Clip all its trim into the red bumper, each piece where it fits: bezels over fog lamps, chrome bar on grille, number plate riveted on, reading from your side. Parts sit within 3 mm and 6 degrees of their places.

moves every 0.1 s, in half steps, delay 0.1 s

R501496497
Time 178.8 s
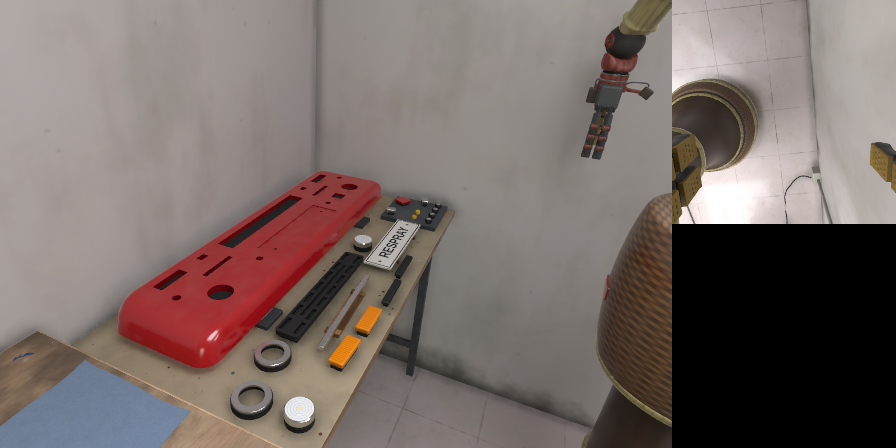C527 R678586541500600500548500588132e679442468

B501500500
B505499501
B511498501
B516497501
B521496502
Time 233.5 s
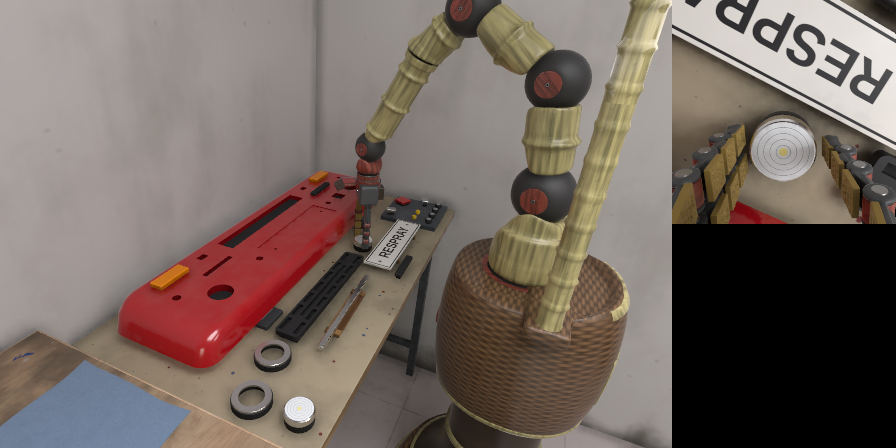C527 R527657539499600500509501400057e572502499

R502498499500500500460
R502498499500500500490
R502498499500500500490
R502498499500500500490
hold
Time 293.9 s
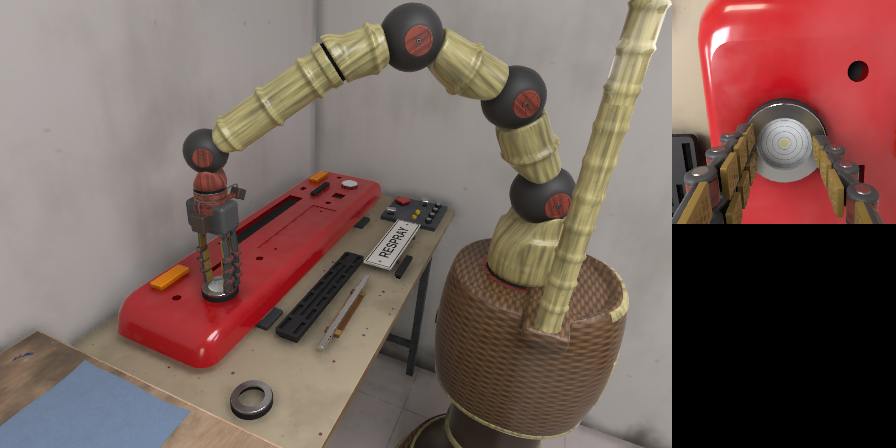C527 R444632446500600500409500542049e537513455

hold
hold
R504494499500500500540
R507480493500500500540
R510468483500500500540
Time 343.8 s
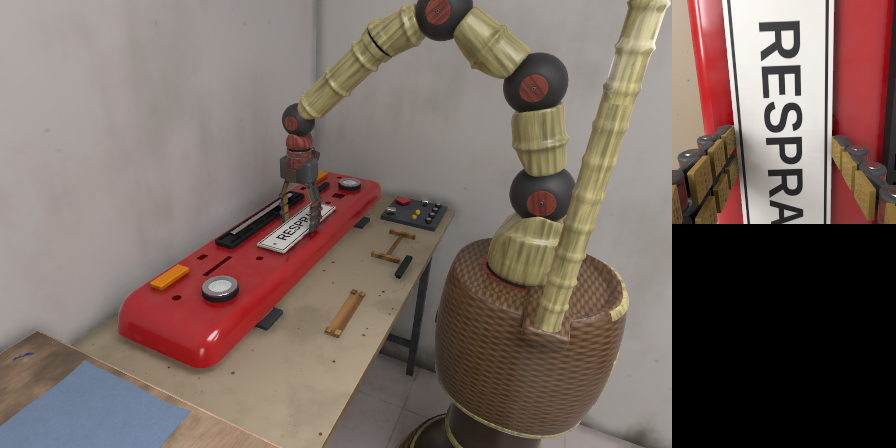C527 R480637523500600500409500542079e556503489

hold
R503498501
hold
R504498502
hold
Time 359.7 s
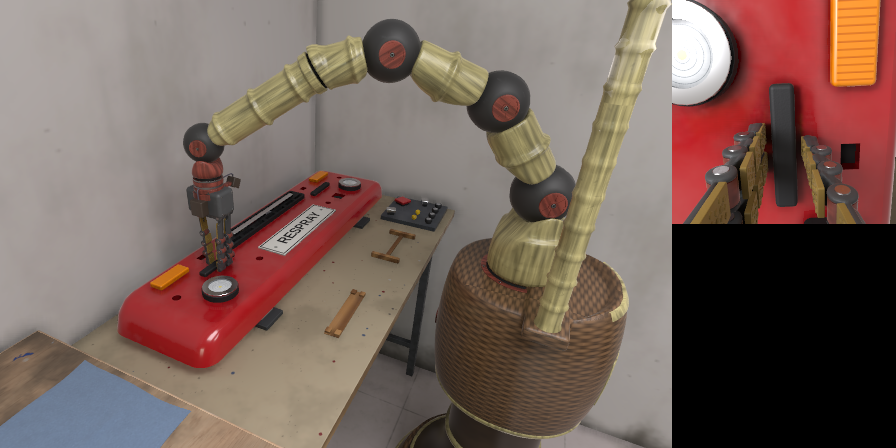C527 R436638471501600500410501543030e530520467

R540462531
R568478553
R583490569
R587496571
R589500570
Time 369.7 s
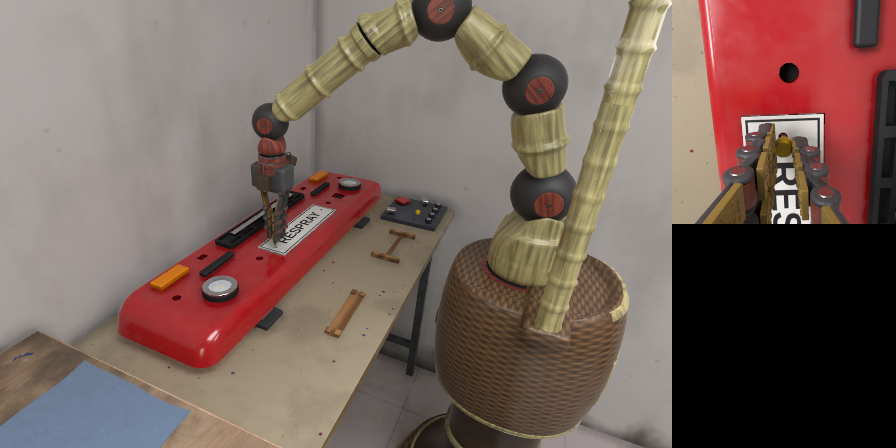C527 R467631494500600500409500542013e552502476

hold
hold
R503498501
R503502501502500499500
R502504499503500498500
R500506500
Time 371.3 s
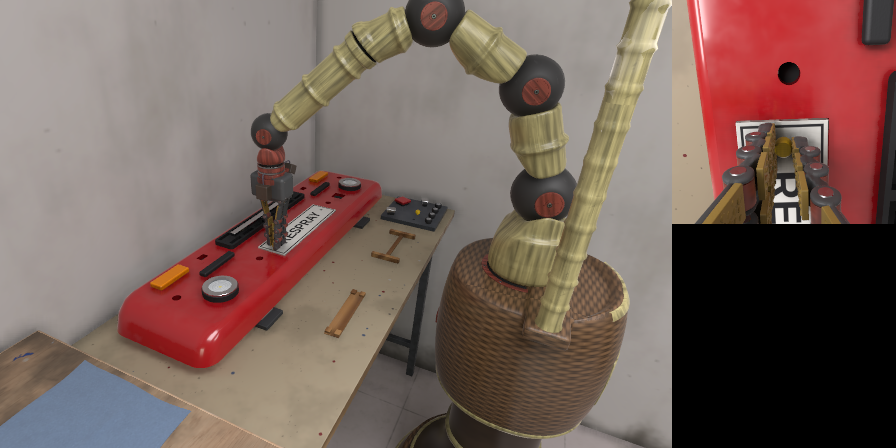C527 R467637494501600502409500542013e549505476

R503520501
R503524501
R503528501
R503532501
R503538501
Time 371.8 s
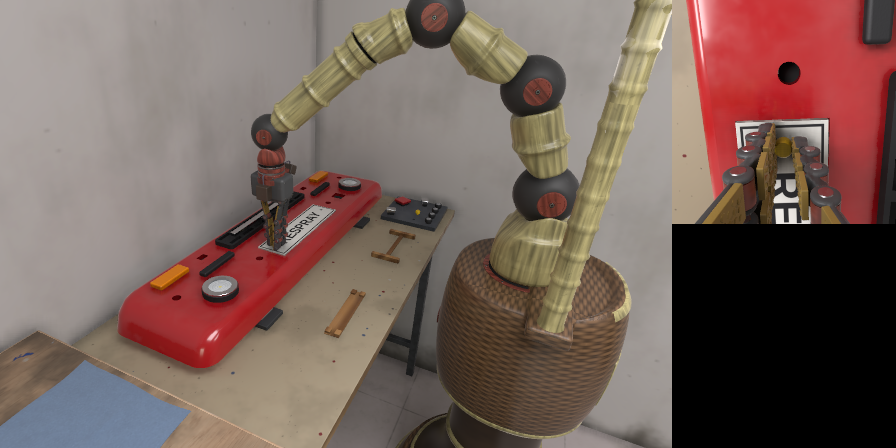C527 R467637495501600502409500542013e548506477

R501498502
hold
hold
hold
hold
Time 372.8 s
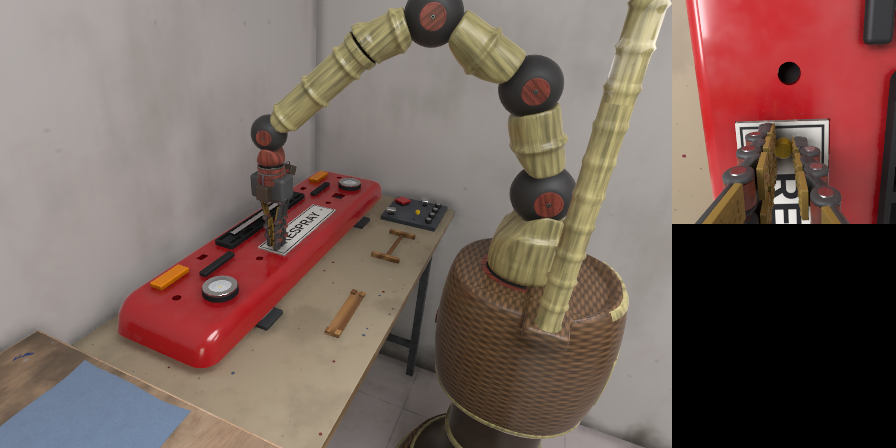C527 R467638495501600502409500542013e549505476

R504496499
hold
hold
hold
R503496501500500500500
hold
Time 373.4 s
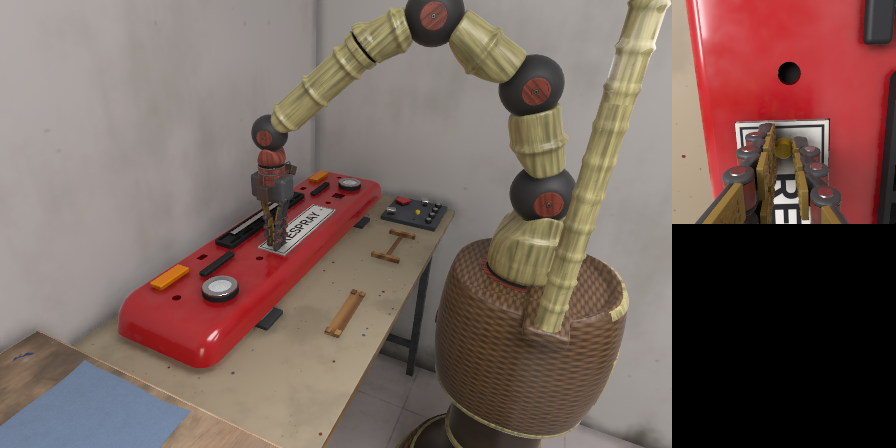C527 R467638495501600502409500542013e549505476

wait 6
R503496501500500500517
hold
hold
hold
hold
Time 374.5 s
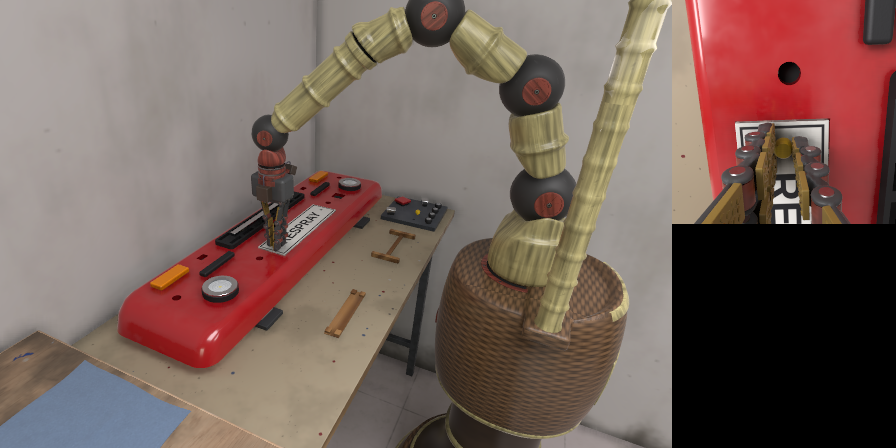C527 R467637494501600502409500542019e549505476

hold
hold
hold
R503494501
R505476504
R511458509499500498500
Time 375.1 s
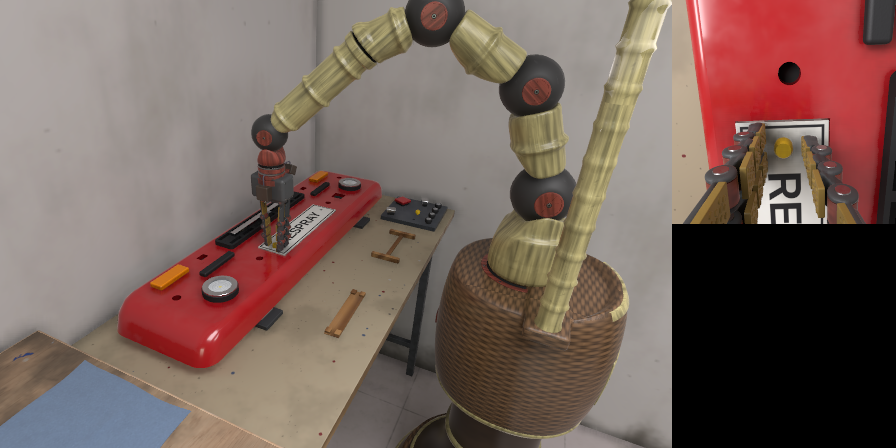C527 R467636495501600502409500542030e550504476

R535460530
R562480552
R578496568498500501500
R581500573
R583502572
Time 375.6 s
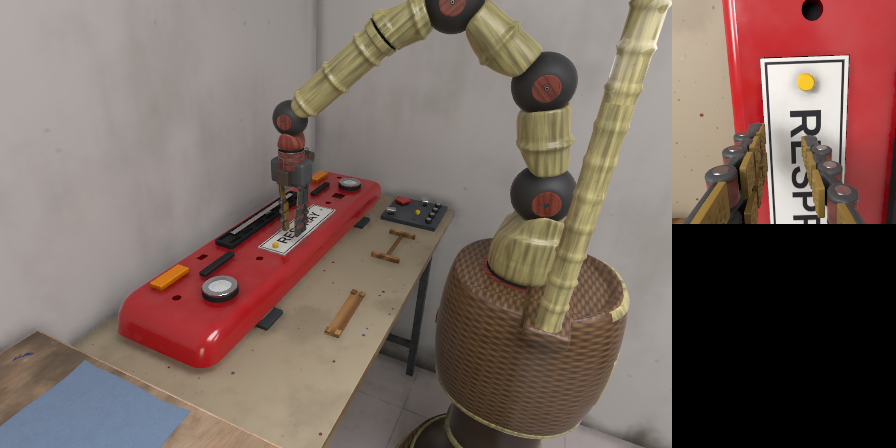C527 R480631506500600501409500542030e558499479

R582504570
R582502570
R583502572
R584502574
R582504575
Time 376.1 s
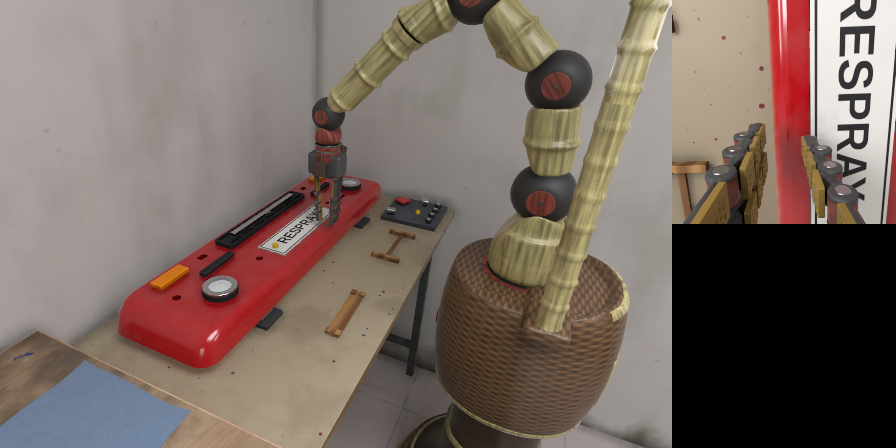C527 R503633527500600501409500542030e572495487

R583504572
R580504571
R582506570
R583508572
R581512573
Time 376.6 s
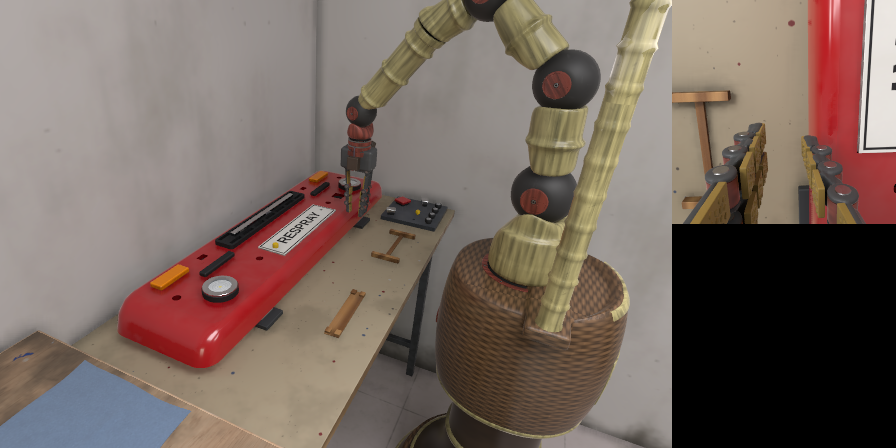C527 R525635546500600501409500542030e580494494

R580514571500500500500
R580516571
R582516570
R581518569
R579516570
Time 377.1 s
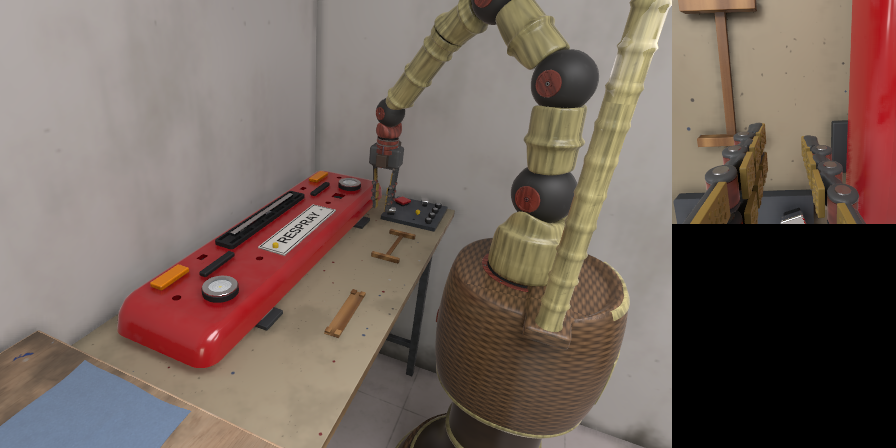C527 R546640565500600500409500542030e587496504

R579516570
R579516570
R579518570
R579516570
R574518563
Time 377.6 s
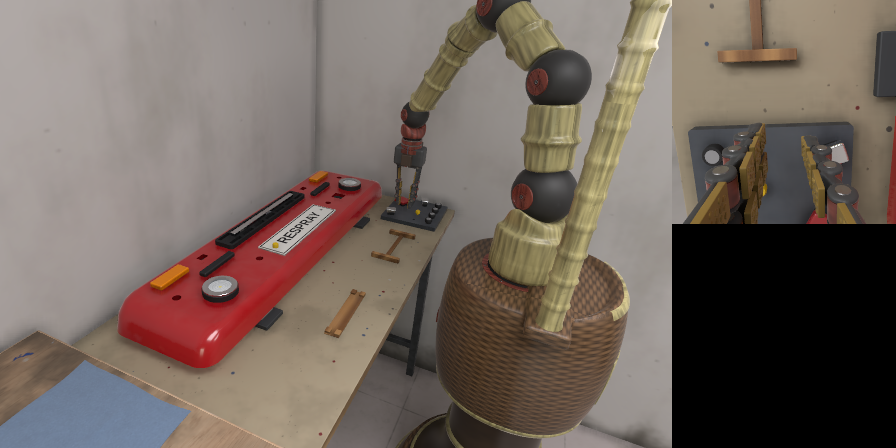C527 R567645584500600500409500542030e593501517

R565520557
R545524542
R526526524
R511516509
R503504501
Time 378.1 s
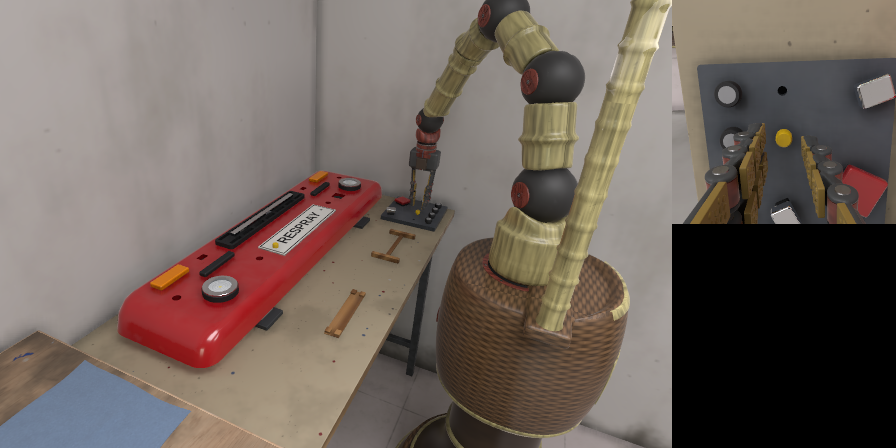C527 R577651594500600500409500542030e597505524

hold
hold
hold
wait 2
R499496496
hold
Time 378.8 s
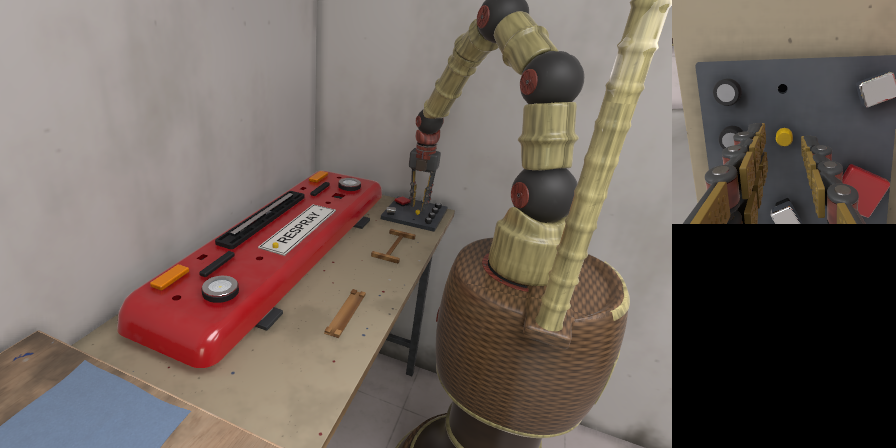C527 R577652594501600501409500542030e597506525

hold
hold
R501510497
R501520497
R501524497
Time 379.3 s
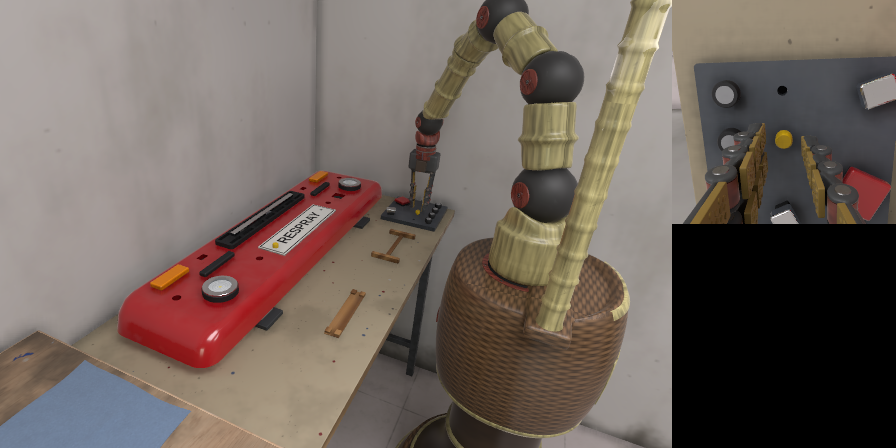C527 R577654594501600500409500542030e596507526

R502518499
R502508499500502500500
hold
hold
hold
R501496497501500502470
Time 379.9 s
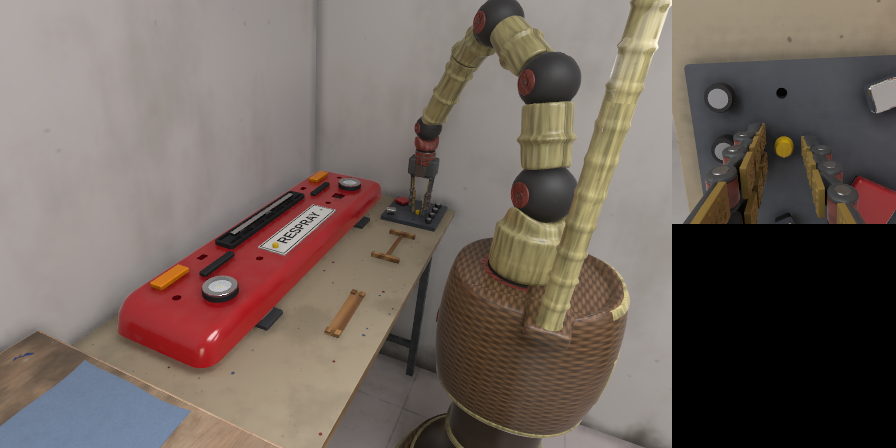C527 R577657594501600500410501543030e596509528

hold
hold
hold
hold
hold
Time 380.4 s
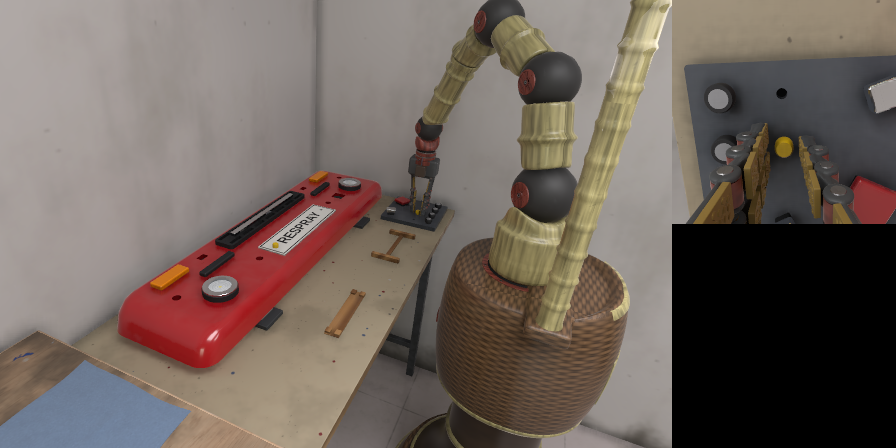C527 R577657594500600501409500543018e596509527

hold
hold
hold
hold
R501494497
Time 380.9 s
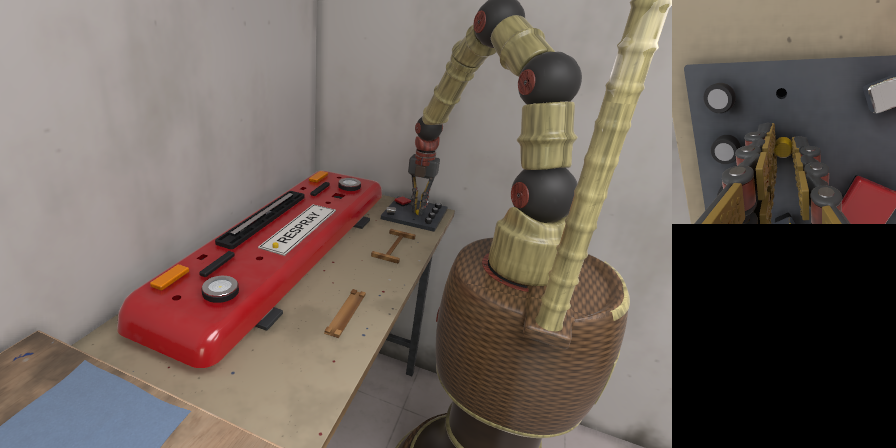C527 R577657594500600501410500543013e596509527

R498476497
R490458492
R464446479
R436448463
R416452455
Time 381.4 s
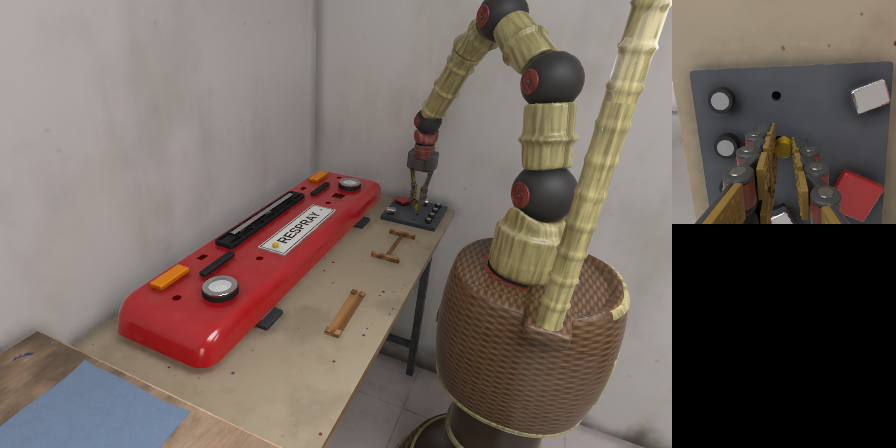C527 R574650592500600501410499543013e595505523

R410456453
R407458452498498501500
R407458452
R406460450
R406460450
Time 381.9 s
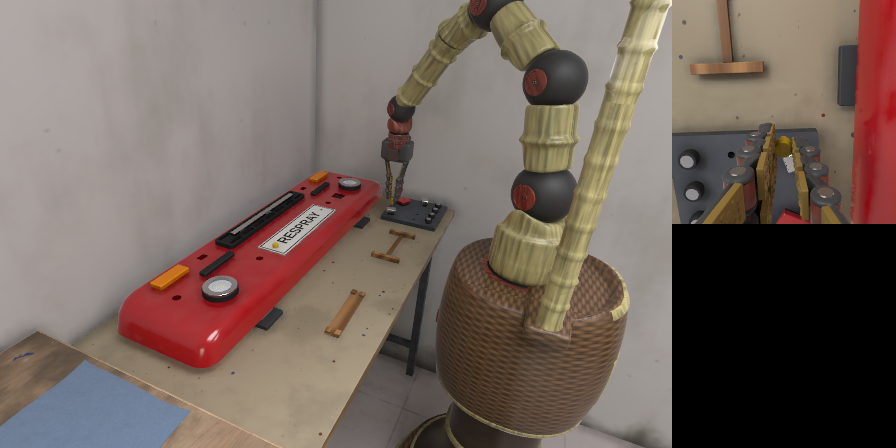C527 R550639580501600501409500542013e587499512

R406462450
R406464450
R403472450498500501500
R400478449
R400486449
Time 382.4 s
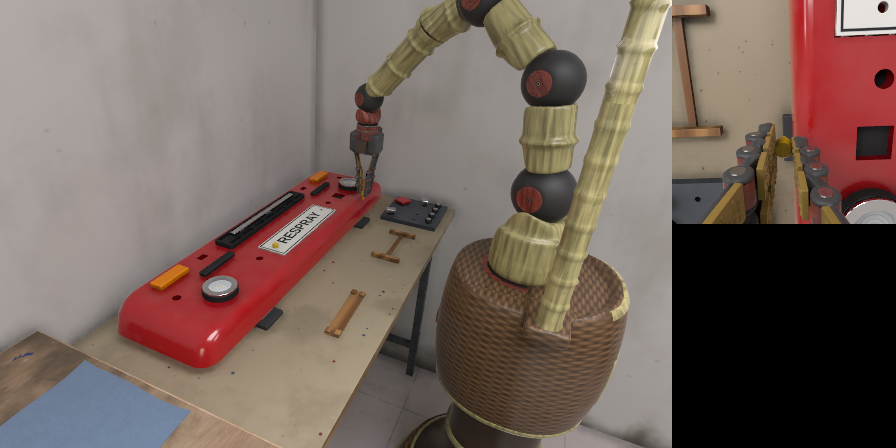C527 R522630566501600501409500542013e576497503

R402488448
R409494451
R419498459
R444510471
R468518481
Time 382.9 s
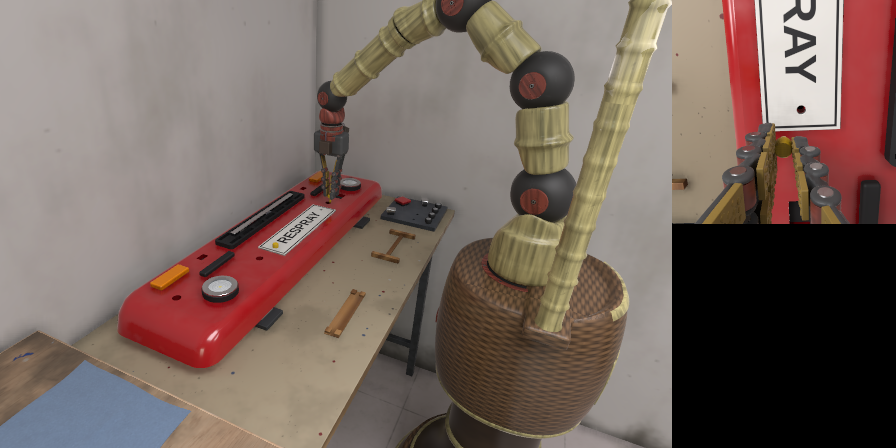C527 R497629554501600501409501542013e565501500

R487514492
hold
hold
hold
hold
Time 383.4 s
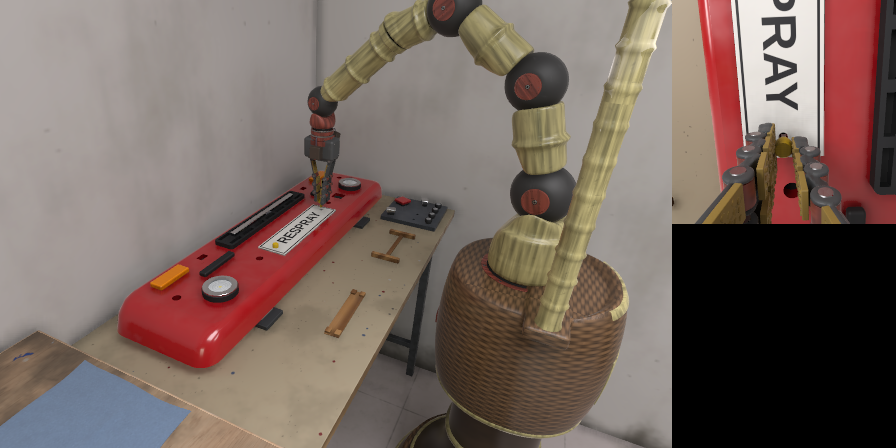C527 R494631552500600500409500542013e564502501

hold
R503498501
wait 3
R502498499
R502500499502500499500
R502504499
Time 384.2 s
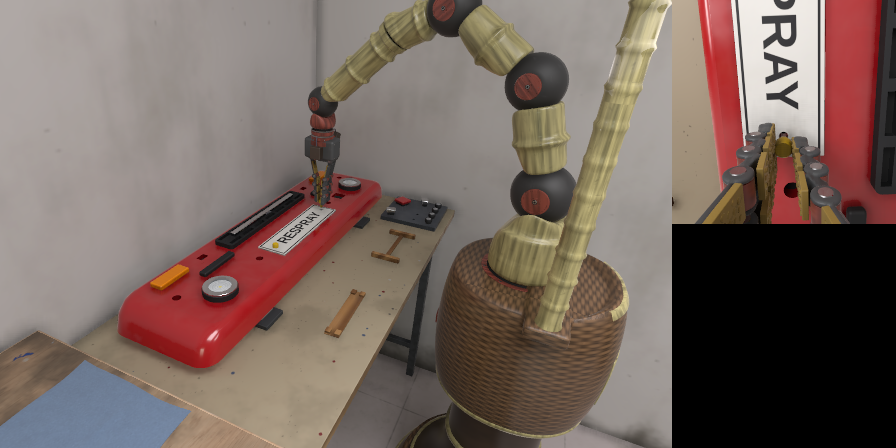C527 R494632553500600501409500542013e563502501

R502508499502500499500
R502508499
R502508499
R502508499
R503510498
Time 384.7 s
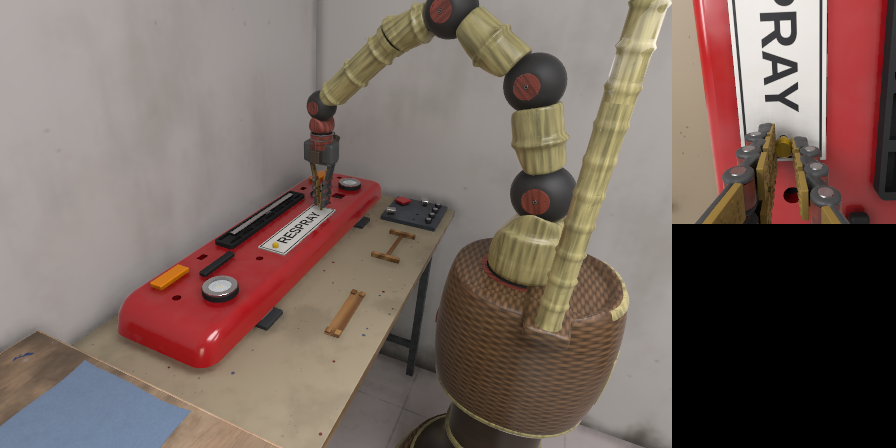C527 R494635553501600501409501542013e562503501

R502508499
R502508499
R502508499
R502508499
R502510499
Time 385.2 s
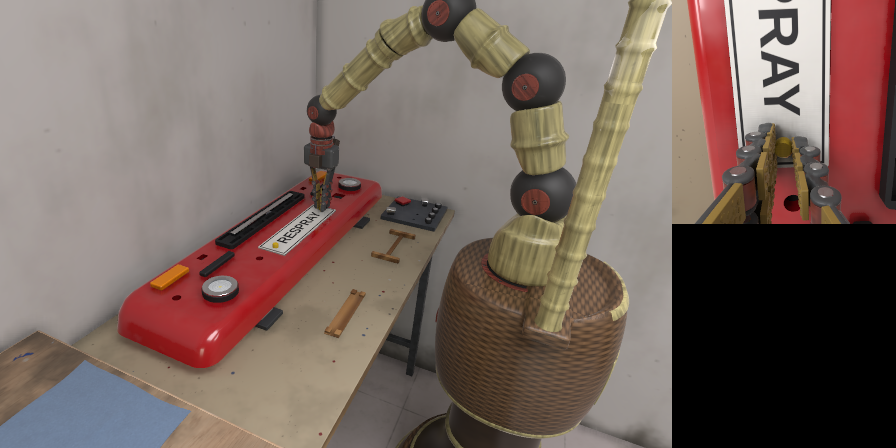C527 R494637552501600501409500542013e561504502

R502514499
R502520499
R502522499
R502528499
R502532499
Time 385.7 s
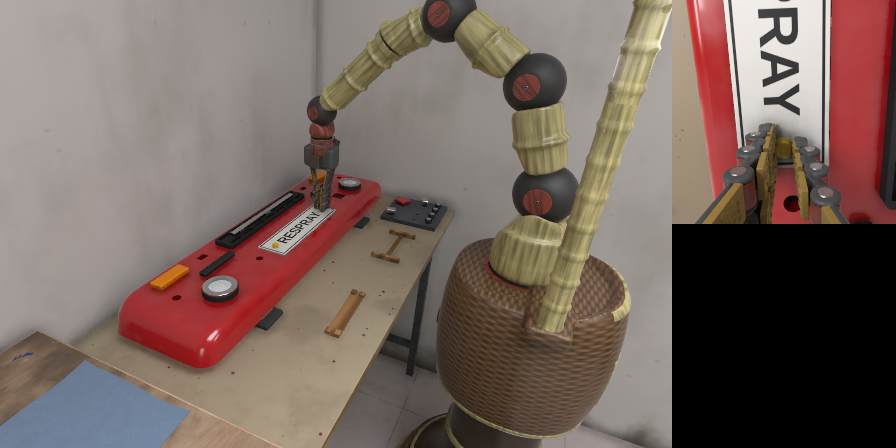C527 R494637553501600501409500542013e560505503

R502538499
R500500500
hold
hold
hold
